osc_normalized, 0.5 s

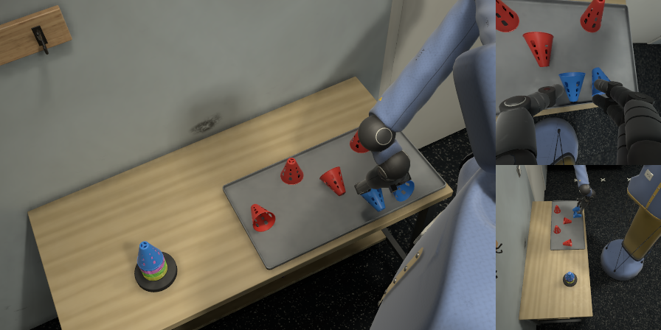R 400 -474 123, 23 -34 -91, -62 -77 14, 54, tips 0 -39 176, 15 37 178, -15 37 178. Base. Camera 56 487 1570, 39 -45 -80, -82 -57 -8

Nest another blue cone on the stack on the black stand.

[0.004, 0.029, -0.346, 0.003, 0.001, -0.012, 0.30, 0.000, 0.000, 0.000, 0.000, 0.000, 0.000, 0.000, 0.000, 0.000, 0.000, 0.000, -0.001]
